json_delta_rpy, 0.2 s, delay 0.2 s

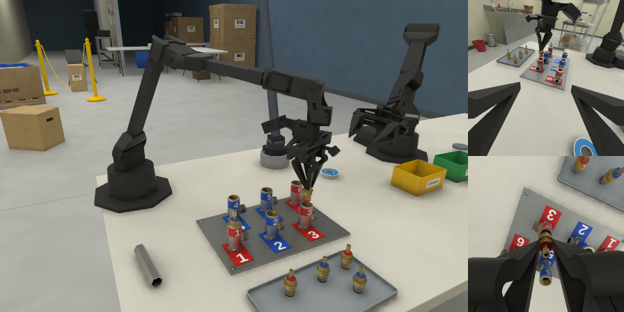R 372 -106 121, 2 0 -100, 57 -82 1, 16. L 251 132 159, 34 -86 -37, -92 -39 6, 66. Camera 918 -468 440, -88 30 -37, 33 95 0

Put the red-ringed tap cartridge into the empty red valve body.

{"right": {"position": {"x": -0.2, "y": 0.1, "z": -1.1}, "rotation": {"roll": 0.0, "pitch": 0.1, "yaw": 0.2}, "grip": 0.17}, "left": {"position": {"x": 0.1, "y": 0.2, "z": 0.3}}}
